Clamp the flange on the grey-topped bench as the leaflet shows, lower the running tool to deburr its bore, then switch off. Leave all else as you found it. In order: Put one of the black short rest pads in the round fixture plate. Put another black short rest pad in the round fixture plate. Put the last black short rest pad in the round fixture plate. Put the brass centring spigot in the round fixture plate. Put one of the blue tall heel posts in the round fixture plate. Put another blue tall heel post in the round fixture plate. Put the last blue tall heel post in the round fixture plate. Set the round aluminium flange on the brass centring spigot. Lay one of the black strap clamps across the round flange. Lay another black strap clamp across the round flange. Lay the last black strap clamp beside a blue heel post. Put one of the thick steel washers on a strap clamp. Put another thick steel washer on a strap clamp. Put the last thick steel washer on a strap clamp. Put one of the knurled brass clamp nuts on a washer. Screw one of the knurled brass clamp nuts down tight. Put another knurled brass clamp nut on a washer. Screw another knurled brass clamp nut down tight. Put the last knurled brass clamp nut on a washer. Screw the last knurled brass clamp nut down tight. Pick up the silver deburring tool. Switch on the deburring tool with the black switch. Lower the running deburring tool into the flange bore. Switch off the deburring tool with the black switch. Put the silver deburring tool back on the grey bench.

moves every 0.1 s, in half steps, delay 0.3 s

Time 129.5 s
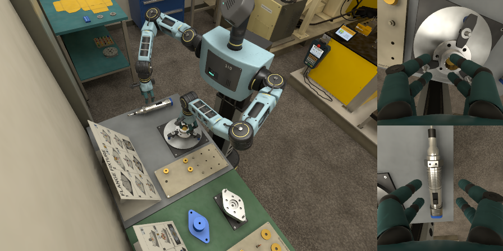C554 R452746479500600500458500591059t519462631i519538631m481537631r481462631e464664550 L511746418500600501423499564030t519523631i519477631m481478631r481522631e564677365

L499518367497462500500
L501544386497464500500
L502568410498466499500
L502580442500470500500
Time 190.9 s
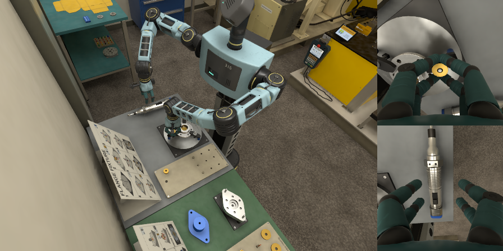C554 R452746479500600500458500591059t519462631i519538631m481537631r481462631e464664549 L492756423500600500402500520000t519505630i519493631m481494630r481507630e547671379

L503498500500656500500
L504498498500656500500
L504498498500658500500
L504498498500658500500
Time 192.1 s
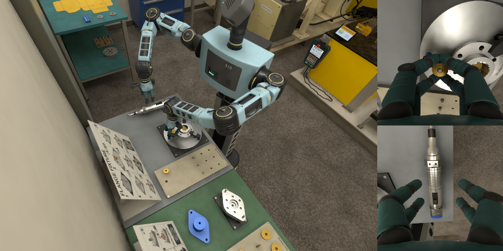C554 R452746479500600500458500591059t519462631i519538631m481537631r481462631e464664549 L492756424500600500589500545000t519505630i519493631m481494630r481507630e546670379

L503498500500612500500
hold
hold
hold
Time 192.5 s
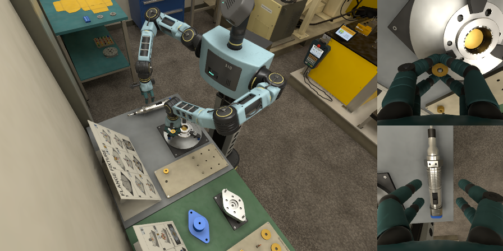C554 R452746479500600500458500591059t519462631i519538631m481537631r481462631e464664549 L492756424500600500597500475000t519505630i519493631m481494630r481507630e547670379

L503498500500504500500
hold
hold
hold
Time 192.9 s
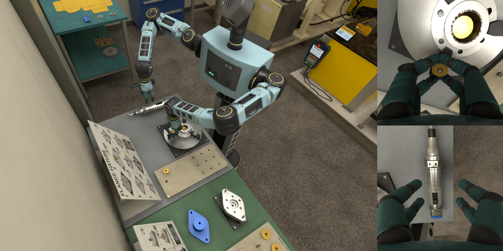C554 R452746479500600500458500591059t519462631i519538631m481537631r481462631e464664549 L492756424500600500586500449000t519505630i519493631m481494630r481507630e546670379

L503498500500498500500
Lt499496498i500510495m500508496r500492496
L503498500498496499500t499504500i500500499m500499500r500501500
L503498500497490500500t499509501i500493500m500492501r500507501
L503498500499454502500t500510501i500492500m500491501r500508501
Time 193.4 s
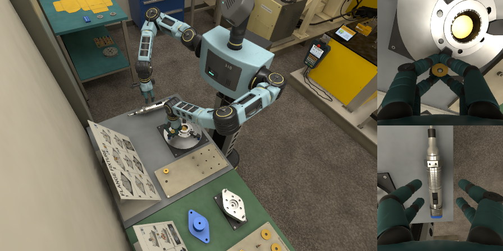C554 R452746479500600500458500591059t519462631i519538631m481537631r481462631e464664549 L492756424500600500586500449000t519505630i519493631m481494630r481507630e546670379

L504498498499414502500t500509501i500491501m500491501r500508501e500494500
L504498498500378500500t500504501m500495501
L503498500500358500500t500501500i500498500m500499500r500502500
L503498500502350501500t500499500
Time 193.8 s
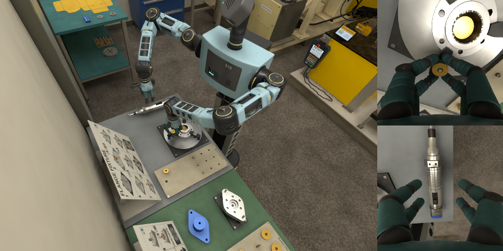C554 R452746479500600500458500591059t519462631i519538631m481537631r481462631e464664549 L492756424500600499591500459010t519514631i519488631m481487631r481513631e546670379

L504498501500346503500i500501500m500501500r500499500
L503498500499346502500
L504498501500344500500
L503498500500344500500e500498500
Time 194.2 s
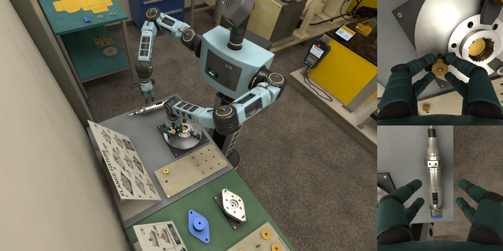C554 R452746479500600500458500591059t519462631i519538631m481537631r481462631e464664549 L492756423500600500596500530015t519516631i519484631m481484631r481516631e546670379

L503498500499344502500
L503498500499346502500
L503498500499346502500
L504500501502346501500
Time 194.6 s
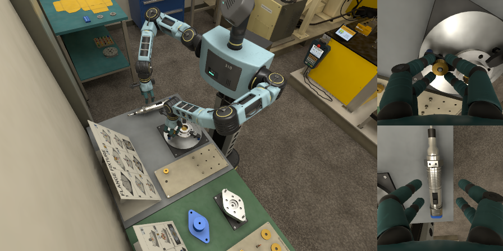C554 R452746479500600500458500591059t519462631i519538631m481537631r481462631e464664549 L492756423500600500553500585014t519515631i519485631m481485631r481515631e546670379

L504500501502344501500
L503500500500344500500
L503498500499344502500
L503498500499344502500
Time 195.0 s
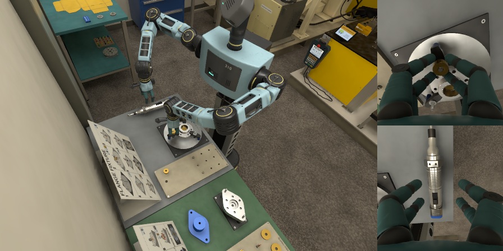C554 R452746479500600500458500591059t519462631i519538631m481537631r481462631e464664550 L492756423500600500465500594014t519515631i519485631m481485631r481515631e547670379

L503498500499346502500e499498502
L503500500500346500500
L503500500500346500500
L503500500500344500500
